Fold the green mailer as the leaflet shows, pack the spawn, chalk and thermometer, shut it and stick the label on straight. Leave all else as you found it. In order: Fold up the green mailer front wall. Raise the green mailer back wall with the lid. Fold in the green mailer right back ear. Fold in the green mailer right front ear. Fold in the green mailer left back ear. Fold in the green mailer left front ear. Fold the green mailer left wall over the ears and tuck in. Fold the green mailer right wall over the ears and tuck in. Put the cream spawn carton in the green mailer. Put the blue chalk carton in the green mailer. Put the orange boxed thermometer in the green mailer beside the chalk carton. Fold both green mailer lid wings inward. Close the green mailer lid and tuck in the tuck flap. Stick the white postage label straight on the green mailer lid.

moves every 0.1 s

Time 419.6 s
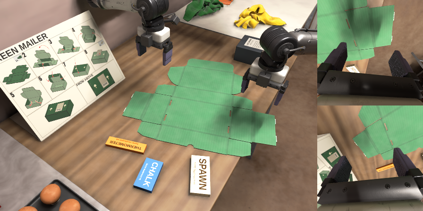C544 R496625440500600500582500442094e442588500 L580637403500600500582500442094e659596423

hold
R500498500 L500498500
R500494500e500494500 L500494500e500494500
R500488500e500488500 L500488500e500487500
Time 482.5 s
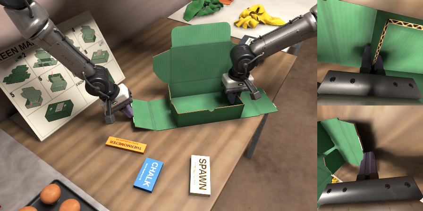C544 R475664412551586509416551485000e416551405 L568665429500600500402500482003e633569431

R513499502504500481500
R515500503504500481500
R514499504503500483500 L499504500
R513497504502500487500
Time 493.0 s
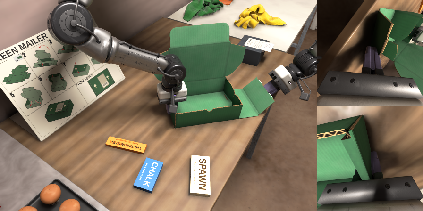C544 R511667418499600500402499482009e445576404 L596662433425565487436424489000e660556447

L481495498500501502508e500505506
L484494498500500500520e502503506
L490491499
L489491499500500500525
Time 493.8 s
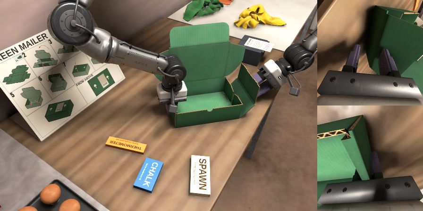C544 R511667418499600500402499482009e445576404 L584655431426566487435425489048e662556450

L482493497501500496500
L480494497501500496517
L478494497501500495500
L477495496501500495500
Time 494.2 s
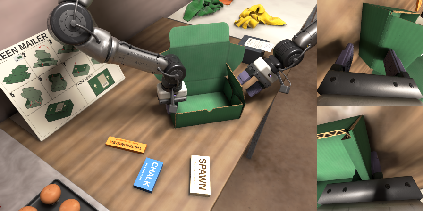C544 R511667418500600500402500482009e445576404 L575652430430570488431429488069e660558449

L477498496501500493500
L477500497502500490500
L480504497502500486500e485516498
L485507498503500483500e482516494
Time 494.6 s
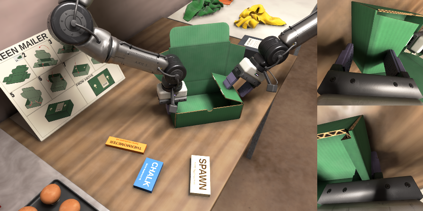C544 R511667418499600500402499482009e445576404 L565653428444582490419443486070e655564449

L490510499504500481500
L494511499503500481500
L497512500503500480500
L500512501504500480500
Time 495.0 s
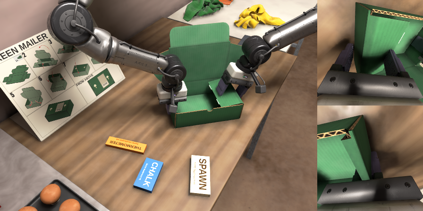C544 R511667418500600500402500482009e445576404 L562657428470595494406469483070e646569443

L503512501504500481500
L507513502503500481500
L512514503503500483500
L515514503503500486474
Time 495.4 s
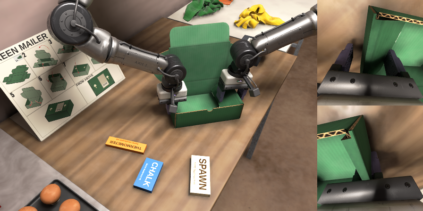C544 R511667418500600500402500482009e445576404 L565662428495600499402495482070e637572437

L512514502502500491500
L506513502
L502509502
hold
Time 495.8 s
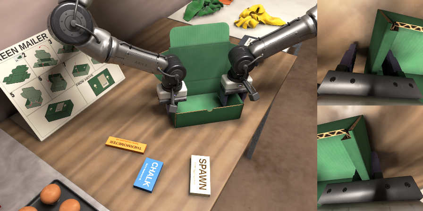C544 R511667418500600500402500482009e445576404 L567667429500600500402500482053e634574437

hold
L503500501500500500460
L503500501500500500460
L504500501500500499463
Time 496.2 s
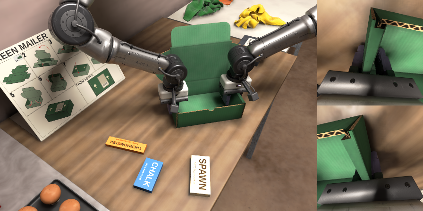C544 R512667418501600500402501482009e445576404 L566667429499600500402499483027e634574437

hold
hold
hold
hold
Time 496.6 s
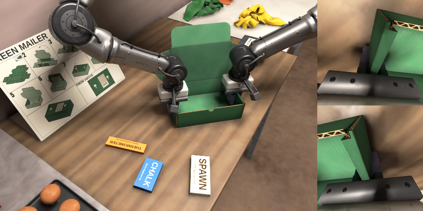C544 R512667418500600500402500482009e445576404 L568666429500600500402500482009e635573437

hold
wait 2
L498505500
L498509500
L498513500
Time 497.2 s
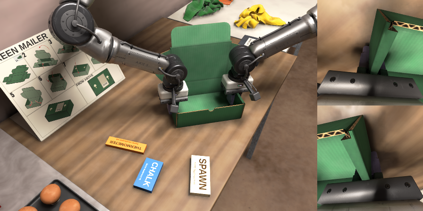C544 R512667418500600500402500482009e445576404 L568667429500600500402500482010e634573437

L498515500
L498513500
hold
hold
R497503501 L498509500
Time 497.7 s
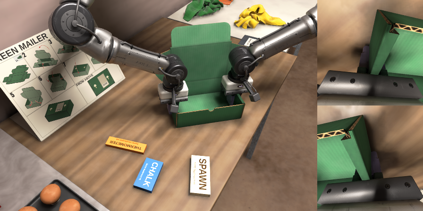C544 R512667418500600500402500482009e445576404 L568668429501600500402501482009e634574437

R497501501500500500517 L498507500
L498504500
R497498500 L498502500500500501517
R497488500 L498501500
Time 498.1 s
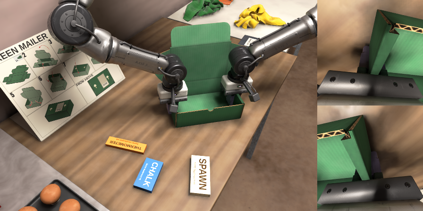C544 R511667418500600500402500482012e445576404 L568668429500600500402500483009e634574437

R498474500 L499499500
R499464500500500500500 L500488500
R499460501 L500475500
R500464500 L500465499
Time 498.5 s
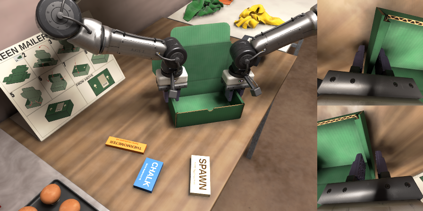C544 R511651419500600500402500482026e440570401 L568660429500600500402500482026e637572436

R500472500 L500461499
R500485500 L500464500
L501472501
L501485501
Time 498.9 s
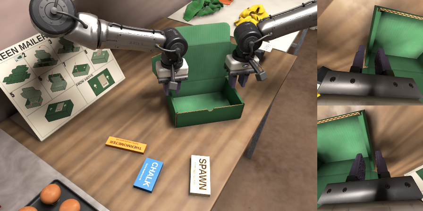C544 R510645419500600500402500482026e438567399 L568647429500600500402500482026e642565434

R500500500 L499495500
hold
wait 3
R500501500
L499501500
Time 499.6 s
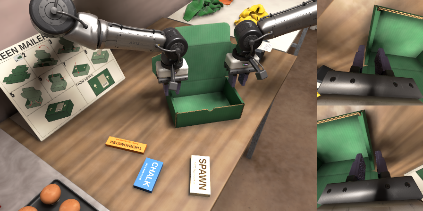C544 R511645419500600500402500482026e438567399 L568645429500600500402500482026e642564433

R500501500
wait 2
R500500500
R500496500e501495499 L500496500e499494499
R500488500e501487499 L500488500e499487499
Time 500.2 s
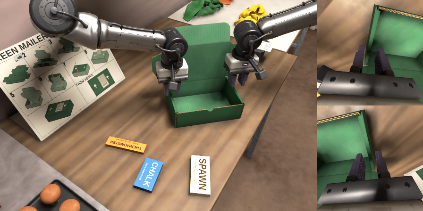C544 R510645419500600500402500482026e438567399 L568645429500600500402500482026e642564433

R500481499e500481499 L500480499e500481499
R500476499e499479499 L500476499e501478499
R500476500e499479500 L500477500e501479499
R500479500e500480500 L500479500e500480500
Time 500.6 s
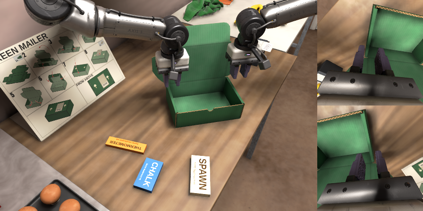C544 R510635418500600500402500482026e438558398 L568635429500600500402500482026e642555433

R500480501e500480500 L500480500e500480500
R500481500e500480500 L500481500e499481500
R500481500e500480500 L500481500e499481500
R500483500e501481501 L500483500e499482501
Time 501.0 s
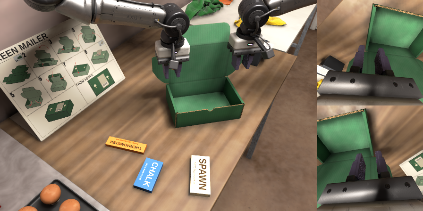C544 R510627418500600500402500482026e438549398 L568627429500600500402500482026e642546433

R500488500e502484502 L500489500e498485501
L500496501
hold
hold
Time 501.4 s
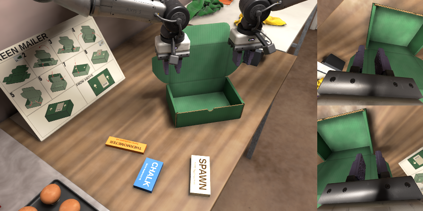C544 R510623419500600500402500482026e438545399 L568623429500600500402500482026e641542433

hold
hold
B501498501
B507491504
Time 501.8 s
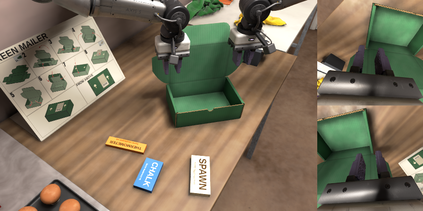C544 R510623418500600500402500482026e438545399 L568623429500600500402500482026e641542433

B517481510
B526469516
B532460521
L498500499 B534457522
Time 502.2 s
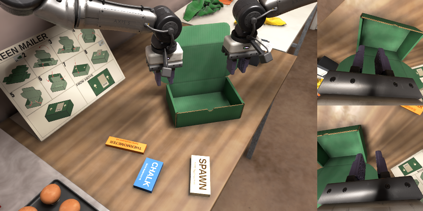C544 R503623402500600500403500477026e433545382 L559623415500600500403500477026e635542425

B532458522
B527464519
B520473514
B510485507
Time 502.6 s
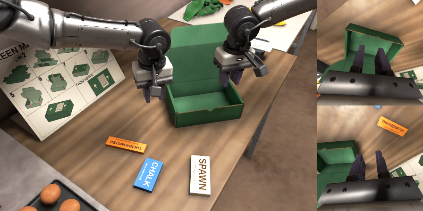C544 R496623385500600500404500472026e426545360 L552623402500600500404500472026e626542415

hold
hold
hold
hold
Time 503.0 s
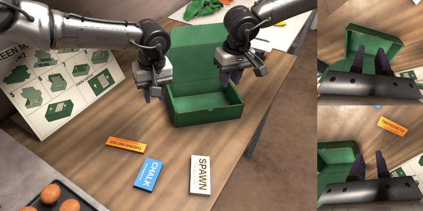C544 R496623386500600500404500472026e426545359 L552623402500600500404500472026e625542415

hold
hold
R509507489500503500540 L513503510500501500500
R518514477500507500540 L528506521500502500500
